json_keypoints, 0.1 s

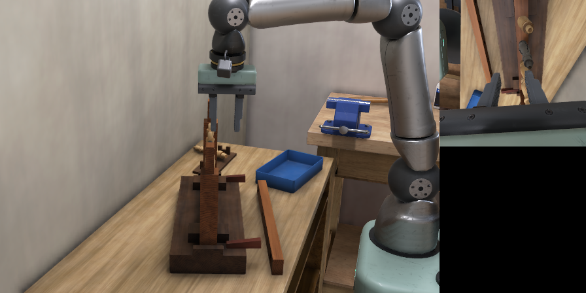R 430 229 251, 3 -9 -100, 94 33 0, 36. Base. Camera 134 1178 568, 29 -89 -34, -95 -31 2
{"arm": {"points": [425.9, 239.9, 370.6, 403.2, 219.9, 251.1, 456.3, 238.4, 251.1]}, "base": [0.0, 0.0, 0.000]}

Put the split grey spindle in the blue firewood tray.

{"arm": {"points": [454.8, 239.8, 365.2, 428.8, 229.9, 245.1, 482.1, 247.8, 245.2]}}
